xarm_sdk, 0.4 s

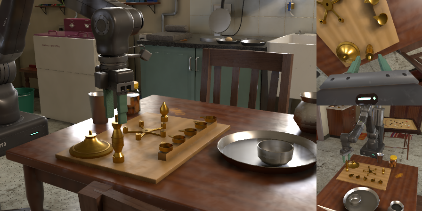R 652 -65 883, 0 0 -100, 94 -35 0, 52. Base. Camera 1293 -809 1181, -55 79 -27, 83 56 -2
arm.set_servo_cartesian([651.8, -65.3, 882.9, 180.0, 0.1, 69.2])
arm.set_gripper_position(402)
base.move(0.0, 0.0, 0.0)

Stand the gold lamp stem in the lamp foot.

arm.set_servo_cartesian([652.3, -65.0, 825.7, 179.9, 0.1, 69.2])
base.move(0.1, 0.1, 0.0)
